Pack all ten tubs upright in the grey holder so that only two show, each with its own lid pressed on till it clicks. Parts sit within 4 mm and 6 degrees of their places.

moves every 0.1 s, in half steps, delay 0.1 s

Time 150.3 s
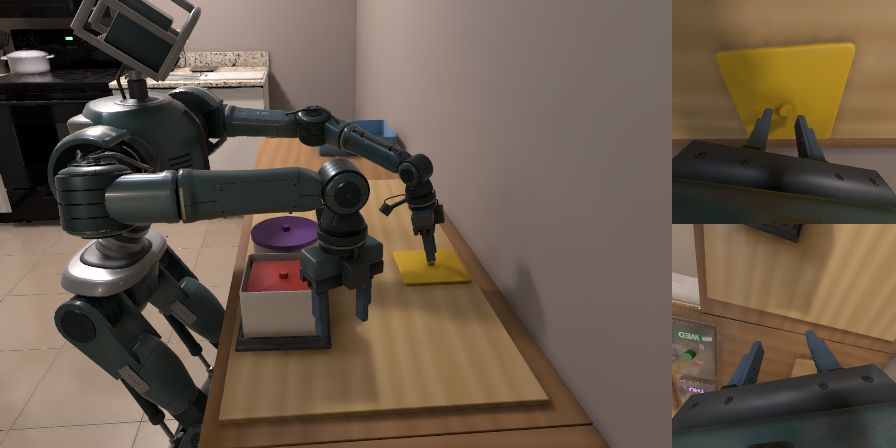C525 R502613403500600500586500552060e428558392 L558647516522597494522501598032e488578565

L500516500500500500476
L499508498
hold
L500502500
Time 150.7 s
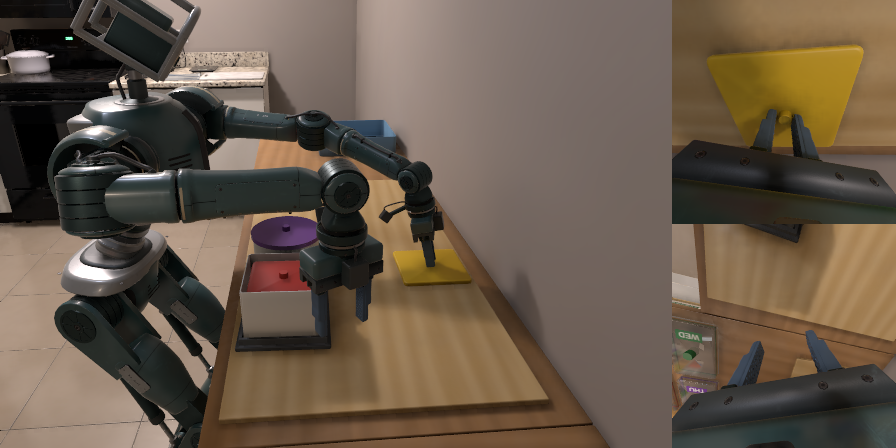C525 R502613403500600500586500552060e428558392 L558650516522597494522501598018e488581564

hold
hold
L499472498
Re500500500 L494440496e502458513
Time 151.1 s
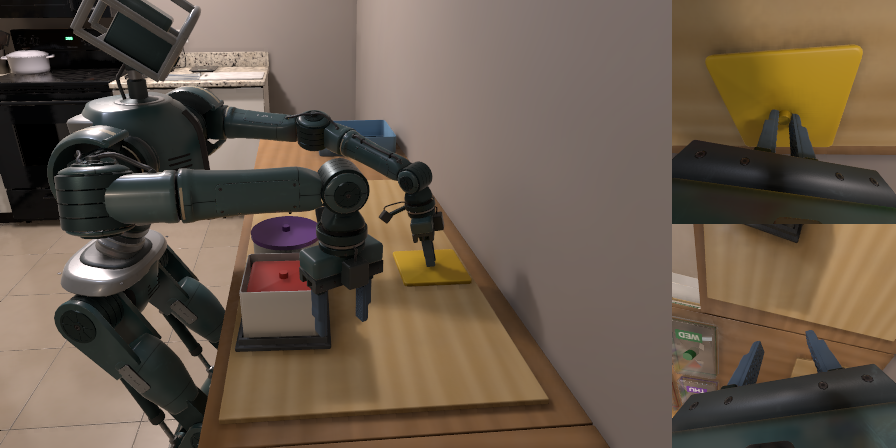C525 R502613403500600500586500552060e428558392 L558650516522597494522501598016e488581564

L483410489e502438517
L468402481e499436521
L450404467e495434521
L433418458e492438515
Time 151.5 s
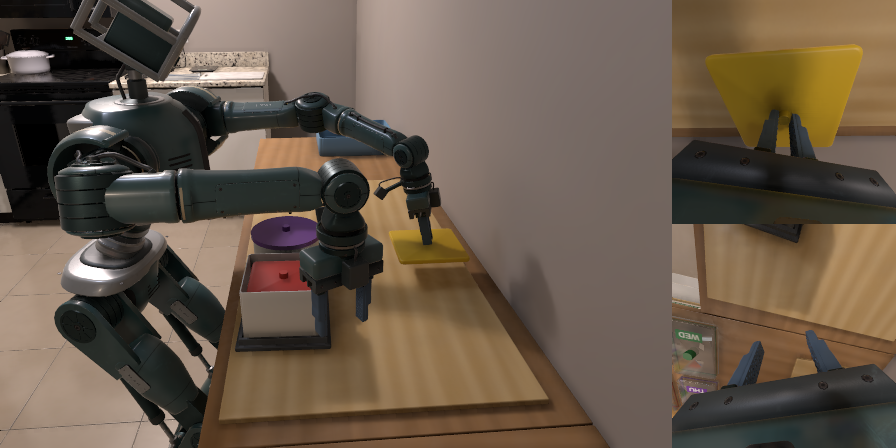C525 R502613403500600500586500552060e428558392 L553632513522597494522501598016e488570568

L421436451e490446507
L414454445501502502500e490458498
L406466440e490464489
L403474438e489466483
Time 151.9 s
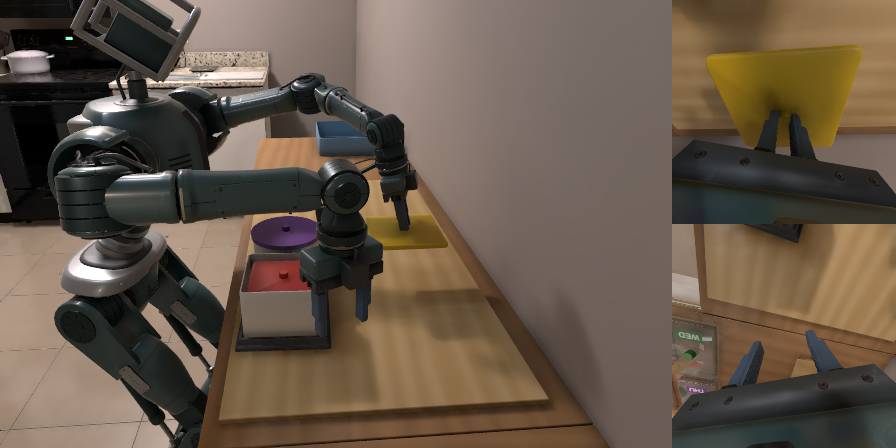C525 R502613403500600500586500552060e428558392 L536619502522597494523501597016e486559570

L404484439e488470477
L403490438500502500500e488474468
L403492438e487478462
L403492438e484480456
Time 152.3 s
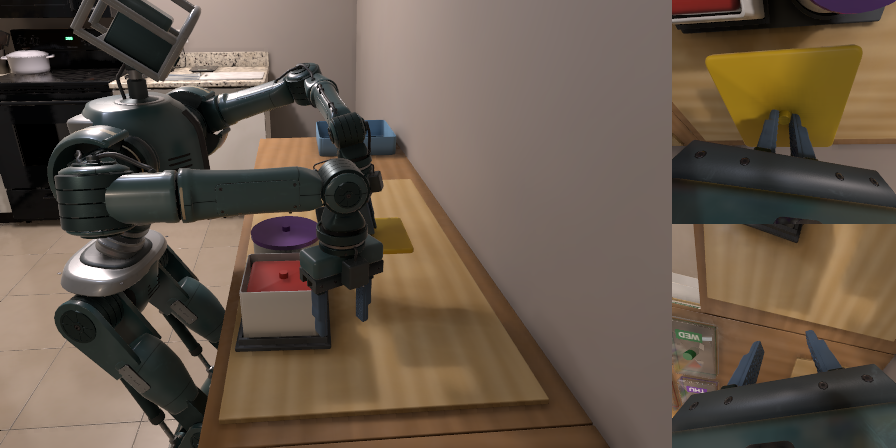C525 R502613403500600500586500552060e428558392 L516616489522597494524500597016e484553565

L404494439e482482453
L402494436498502501500e479484446
L403494438e477486442
L404494439e473488439
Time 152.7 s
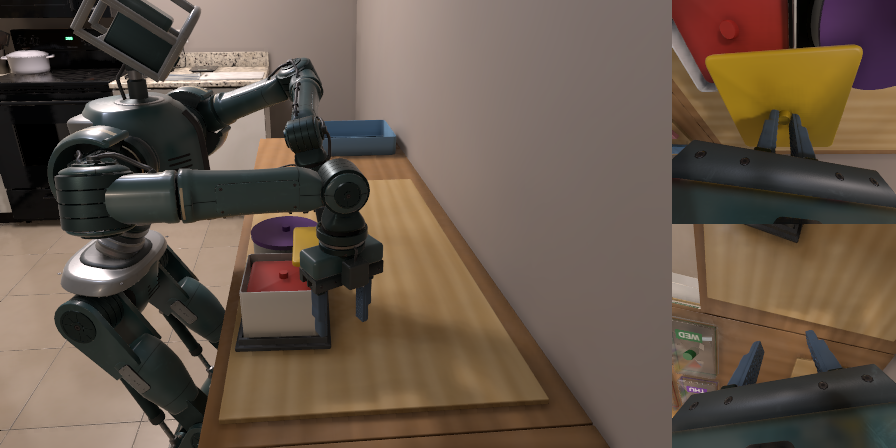C525 R502613403500600500586500552060e428558392 L496615476522597494524500597016e480549554

L409496441e472490440
L420500449500502500500e472494445
L440506461
L461512477
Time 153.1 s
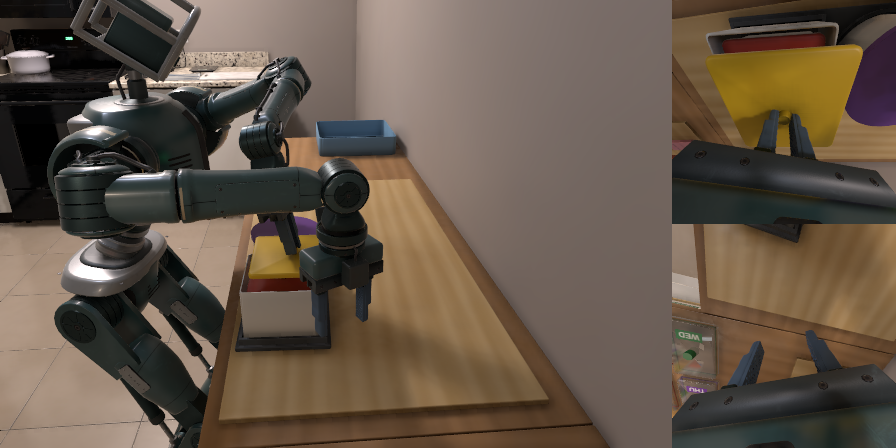C525 R502613403500600500586500552060e428558392 L480614466522597494525500597016e474547542

L483510489
hold
L500500500
hold
L500502500
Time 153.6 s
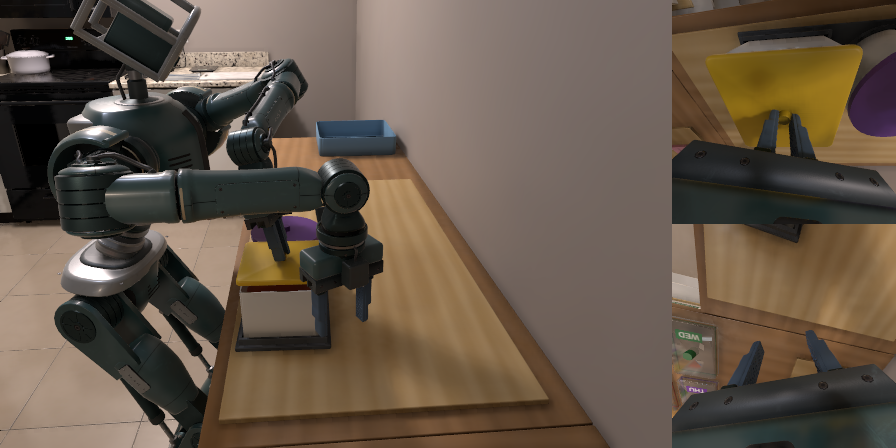C525 R502613403500600500586500552060e428558392 L474616462522597494525500597016e473547538

L500510500
L500520500
L500524500
L500524500
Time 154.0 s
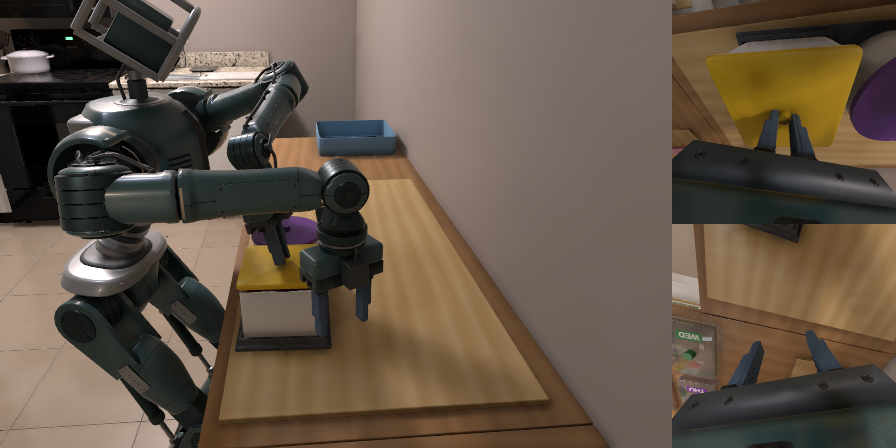C525 R502613403500600500586500552060e428558392 L475619462522597494525500597016e473548538

L500530500
L500532500
L500526500
hold
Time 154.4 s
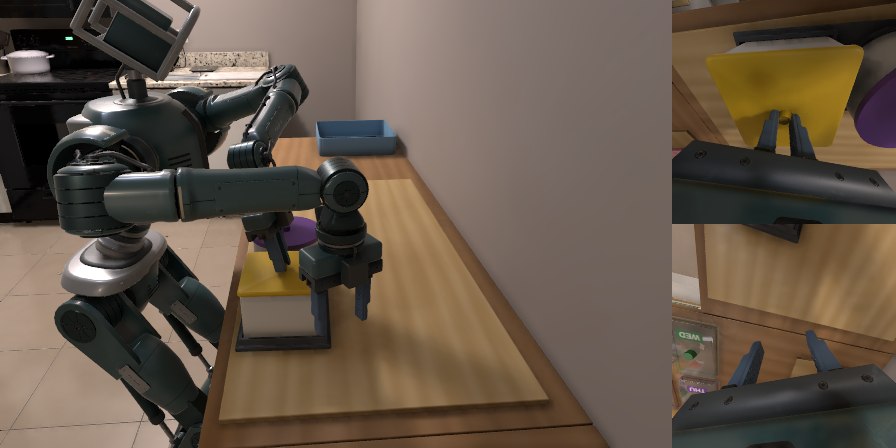C525 R502613404500600500586500552060e428558392 L475622462523597494524501597016e474550537

L498514501
L498504501
L498502501
hold
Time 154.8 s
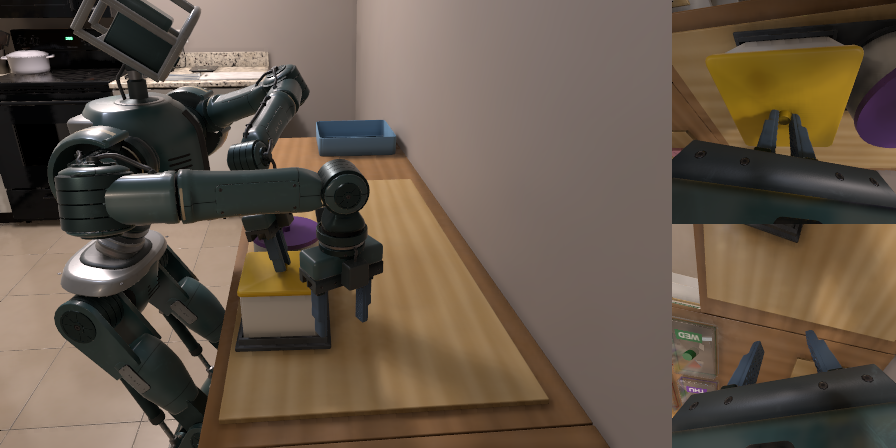C525 R502614403500600500586500552060e428558392 L475622462523597494525500597016e474550537

hold
hold
L500500500500500500500
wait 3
L500500500500500500513
hold
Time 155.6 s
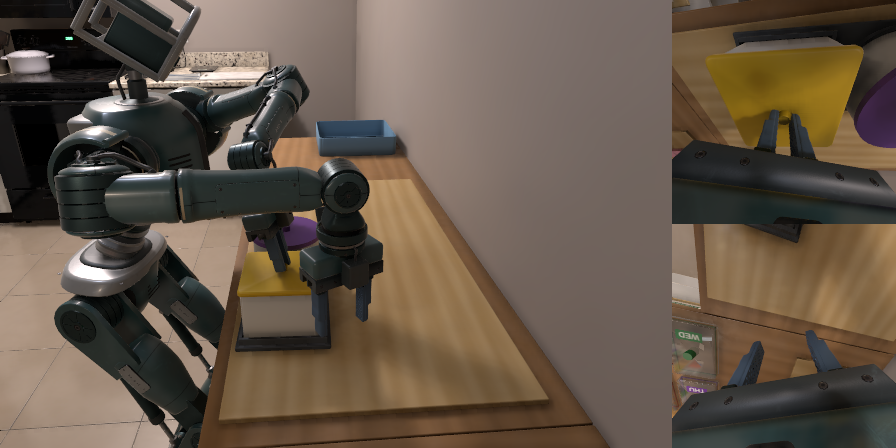C525 R502613403500600500586500552060e428558392 L475622462522597494525500597016e474550537

hold
hold
L500498500
L499478503
L500454509501500502500
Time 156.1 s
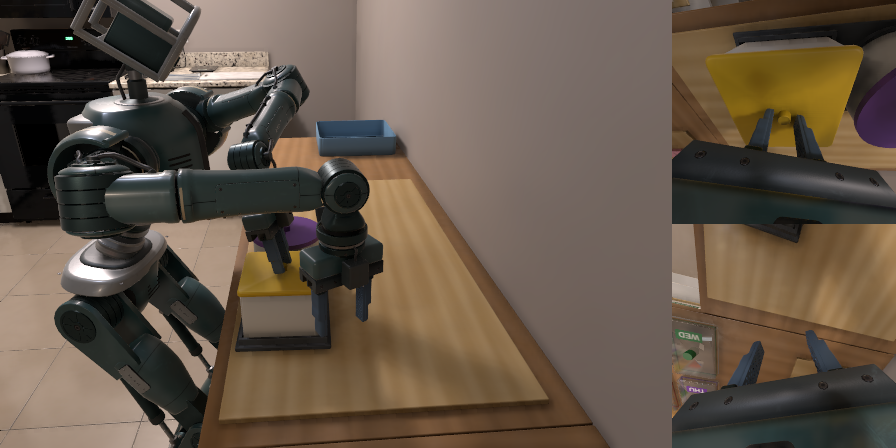C525 R502613403500600500586500552060e428558392 L475622462522597494525500597029e474550537

L505442536502500504500
L508448568502500504531
L510466594501500506500e524470591
L509488605502500508500
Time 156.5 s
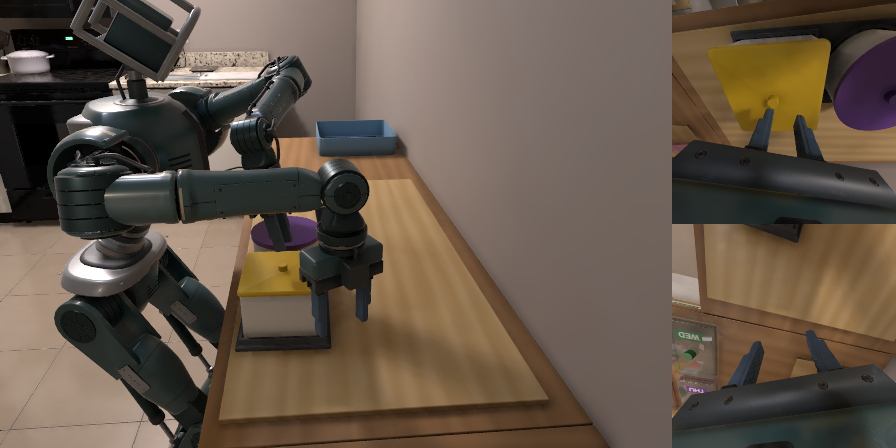C525 R502613403500600500586500552060e428558392 L475611469521598495525500597033e475545545

L509500610502500508500
L510506612504500507500
L510506612504500507500e509500605
L510506612504500507500
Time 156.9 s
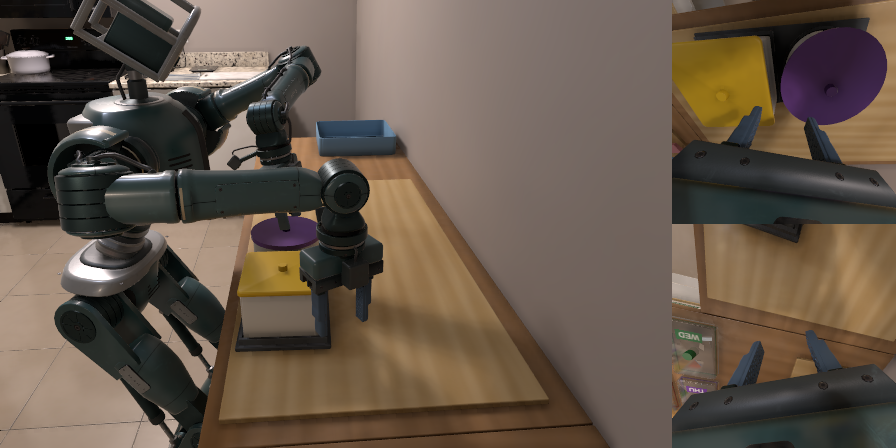C525 R502613403500600500586500552060e428558392 L477610492516599495525501597060e480543567

L509506610504500507500
L510508612504500507500
L510508612502500508500
L509506610502500508500e471516609
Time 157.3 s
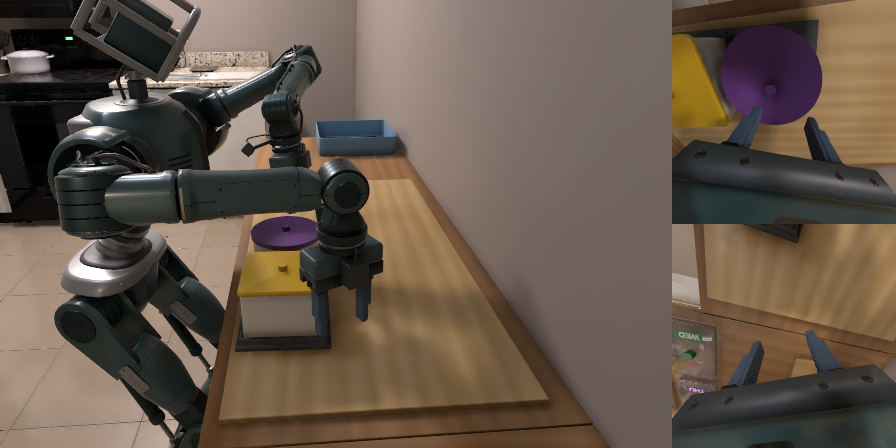C525 R502613403500600500586500552060e428558392 L479611515512599497525500597060e479545590

L509504610504498507500
L509504610503498505500
L509506610503500505500
L512506611504500507500
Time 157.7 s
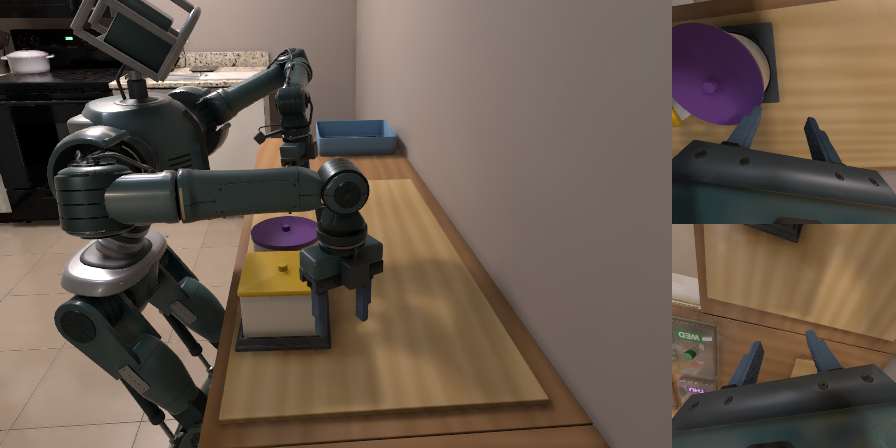C525 R502613403500600500586500552060e428558392 L481612538507600497525501597060e472550614

L511506609504500507500
L510504607504500507500
L509504597503500505500e435530562
L508504581503500505500
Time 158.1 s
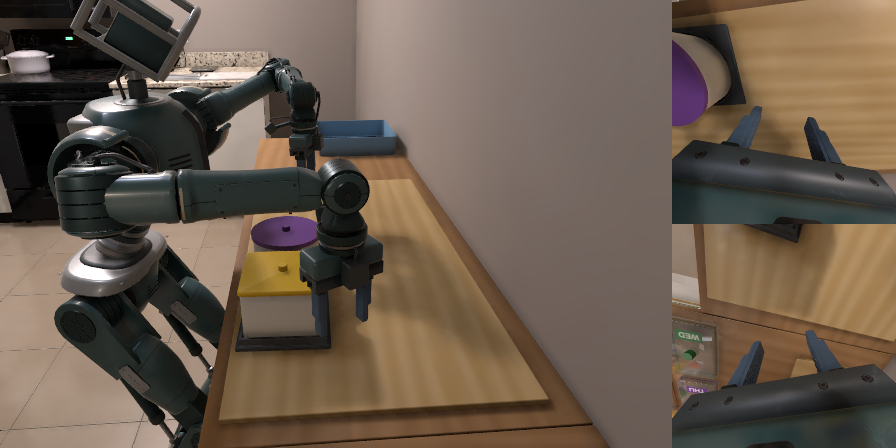C525 R502613403500600500586500552060e428558392 L483613560502600498525501597060e458558633

L506502569
L505502558502500504500
L505502536
L503502514
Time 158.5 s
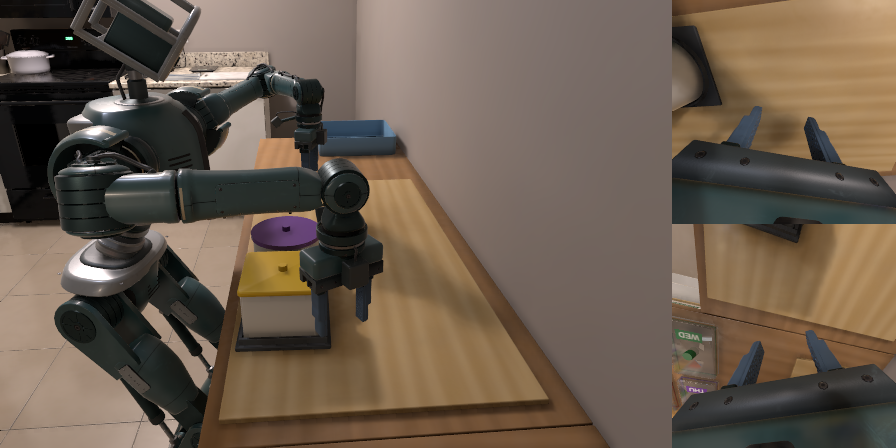C525 R502613403500600500586500552060e428558392 L484614575500600499526502597060e447564641

L501500502
hold
hold
hold
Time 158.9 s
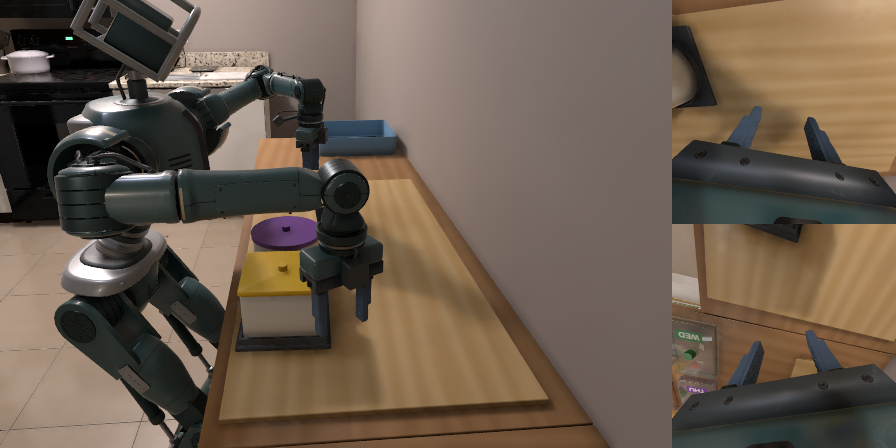C525 R502613403500600500586500552060e428558392 L484614577499600499525501597060e446564642

hold
hold
hold
hold
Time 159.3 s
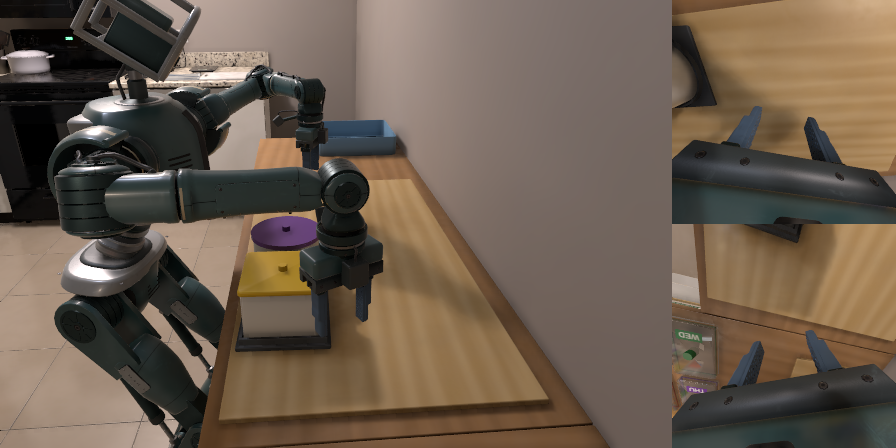C525 R502613403500600500586500552060e428558392 L484614577499600499525501597060e446564642

done
